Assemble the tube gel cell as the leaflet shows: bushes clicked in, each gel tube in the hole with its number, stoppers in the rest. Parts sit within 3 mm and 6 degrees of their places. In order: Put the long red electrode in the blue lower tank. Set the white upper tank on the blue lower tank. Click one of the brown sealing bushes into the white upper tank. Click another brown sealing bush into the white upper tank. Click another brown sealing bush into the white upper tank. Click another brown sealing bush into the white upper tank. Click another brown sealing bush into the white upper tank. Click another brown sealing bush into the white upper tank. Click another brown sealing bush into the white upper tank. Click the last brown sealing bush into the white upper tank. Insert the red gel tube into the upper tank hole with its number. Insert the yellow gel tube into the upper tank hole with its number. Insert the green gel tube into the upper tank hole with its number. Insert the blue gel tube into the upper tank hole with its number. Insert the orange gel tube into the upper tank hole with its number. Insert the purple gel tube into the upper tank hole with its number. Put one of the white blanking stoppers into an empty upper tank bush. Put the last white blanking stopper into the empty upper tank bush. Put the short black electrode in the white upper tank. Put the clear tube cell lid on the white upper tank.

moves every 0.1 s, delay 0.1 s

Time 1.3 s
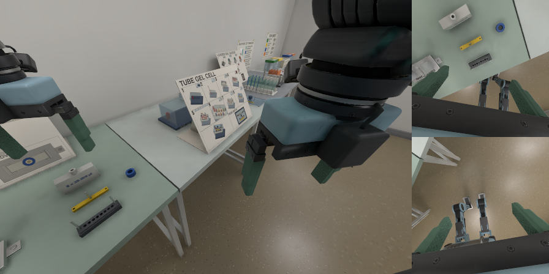C537 R530547281500600500599500517110e605510288 L427546300500600500599500517110e377513246

hold
R500498500e498503504 L500498500e500503502
R500493500e494509510 L500492500e499507507
R500487500e491509513 L500486500e499506509
R500481500e490504512 L500480500501500500500e501500509
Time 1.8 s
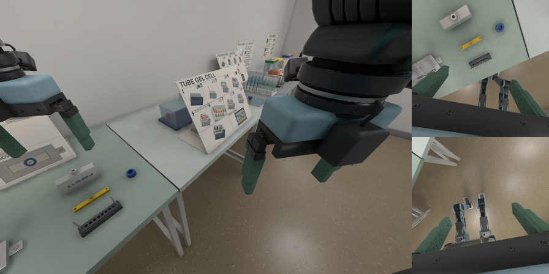C537 R530546282500600500599500517110e604513290 L427545301500600500599500517110e377516248

R500475499501500500500e489499511 L500475499e503496508
R500475499e489495508 L500475499e503492507
R500477499e491491505 L500476500e504489505
R500480500e494490503 L500479500e503487503
